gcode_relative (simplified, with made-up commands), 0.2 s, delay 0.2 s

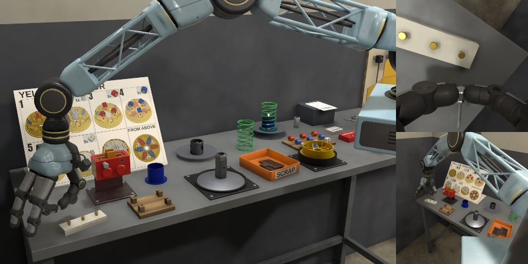R 794 524 46, 3 8 -100, 10 99 8, 4, tips 0 -16 157, 30 96 176, 0 11 159, -30 95 176. Camera 68 1185 568, 44 -84 -33, -89 -46 0

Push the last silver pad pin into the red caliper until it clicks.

G91 G1 X-24.0 Y-24.1 Z11.8 A3.4 B-1.3 C-7.2 S0.0
